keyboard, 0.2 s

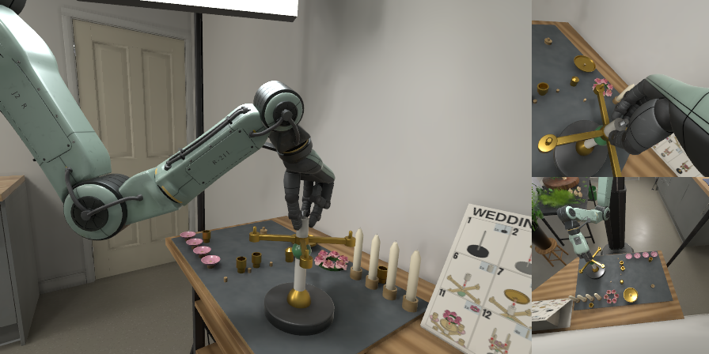R 86 194 575, 0 100 0, 67 0 74, 16, tips 20 38 149, 31 73 150, 8 72 150, -14 52 67. Base. Camera 1277, 0 18 98, 100 -3 0

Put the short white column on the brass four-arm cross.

> x15 thumb -1 -5 2 index 1 2 1 middle 1 3 1
